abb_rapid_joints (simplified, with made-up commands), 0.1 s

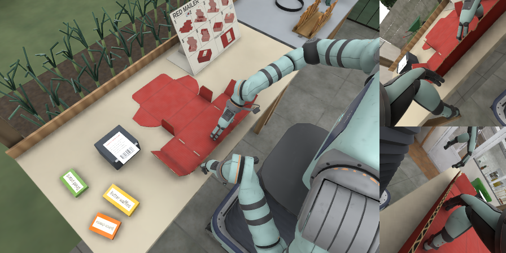R joints 48 38 -75 97 75 -44 -16, 378 -25 13, 12 1 -99, 2 100 2, 81, tips 12 -8 104, 18 87 105, 3 85 105. L joints -14 13 -24 138 32 -113 59, 267 169 68, -17 0 -98, -98 2 17, 63, tips 13 -2 105, 18 -77 105, 4 -77 105. Torso joints 305. Base. Camera 166 457 829, 33 -42 -84, -76 -65 3
T_ROB_R: MoveAbsJ [48.1,38.2,-74.8,97.2,75.5,-43.7,-15.7], v10, fine, tool0;
T_ROB_R: g_MoveTo 80.6;
T_ROB_R: Set_thumb [12.4,-7.9,103.5];
T_ROB_R: Set_index [18.3,87.2,104.8];
T_ROB_R: Set_middle [3.4,85.1,104.7];
T_ROB_L: MoveAbsJ [-13.7,13.2,-24.2,138.2,31.9,-112.8,58.9], v10, fine, tool0;
T_ROB_L: g_MoveTo 62.5;
T_ROB_L: Set_thumb [12.7,-2.0,104.6];
T_ROB_L: Set_index [17.8,-77.0,105.5];
T_ROB_L: Set_middle [3.6,-77.2,105.3];
Set_torso [305.3];
Set_base [0.0,0.0,0.0];

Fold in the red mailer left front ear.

T_ROB_R: MoveAbsJ [48.0,37.4,-75.4,95.7,75.8,-43.8,-16.5], v60, fine, tool0;
T_ROB_R: g_MoveTo 66.1;
T_ROB_R: Set_thumb [15.2,-2.9,104.4];
T_ROB_R: Set_index [17.4,84.6,105.7];
T_ROB_R: Set_middle [4.4,86.2,105.7];
T_ROB_L: MoveAbsJ [-13.4,13.0,-24.1,138.1,32.1,-113.1,58.9], v20, fine, tool0;
T_ROB_L: g_MoveTo 62.6;
T_ROB_L: Set_thumb [12.8,-1.3,104.5];
T_ROB_L: Set_index [17.8,-77.1,105.7];
T_ROB_L: Set_middle [3.6,-77.0,105.3];
Set_base [0.0,0.1,0.0];
